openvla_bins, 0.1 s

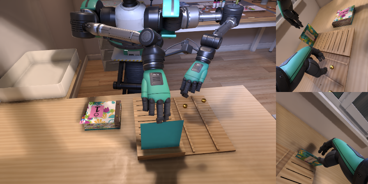R 68 69 502, 4 82 57, 5 57 -82, 12, tips 15 33 124, 24 60 125, 6 60 125, -10 40 66, -21 39 60. L 217 -2 725, 3 77 64, 63 -51 59, 30, tips 15 -24 125, 23 -69 126, 6 -69 125, -10 -40 66, -22 -39 59. Base. Camera 570, -3 -77 -64

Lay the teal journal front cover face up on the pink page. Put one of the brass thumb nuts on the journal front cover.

129 128 129 128 127 127 33 128 128 128 128 128 128 128 128 128 128 128 128 128 128 128 128 136 134 128 128 128 79 128 128 128 128 128 128 128 128 128 128 128 128 128 128 128 128 128 128
